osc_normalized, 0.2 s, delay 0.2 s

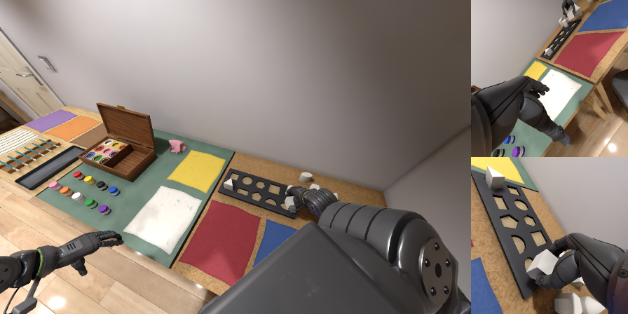R 259 -428 873, -1 0 -100, 89 -45 0, 35, tips 13 14 104, 20 61 105, 5 61 105, -9 36 47, -18 35 43. L 422 222 962, 0 0 -100, -34 94 0, 81, tips 13 10 103, 18 -89 104, 3 -90 105, -11 -90 102, -24 -88 86. Base. Camera 118 -44 1496, 58 -38 -72, -55 -84 0

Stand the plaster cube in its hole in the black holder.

[0.216, 0.080, -0.005, 0.007, 0.009, 0.200, 0.50, 0.000, 0.000, 0.000, 0.000, 0.000, 0.000, 0.000, 0.000, 0.000, 0.000, 0.000, 0.000, 0.000, 0.000, 0.000, 0.000, 0.000, 0.000, 0.000, 0.000, 0.000, -1.00, 0.000, 0.000, 0.000, 0.000, 0.000, 0.000, 0.000, 0.000, 0.000, 0.000, 0.000, 0.000, 0.000, 0.000, 0.000, 0.000, 0.000, 0.000]
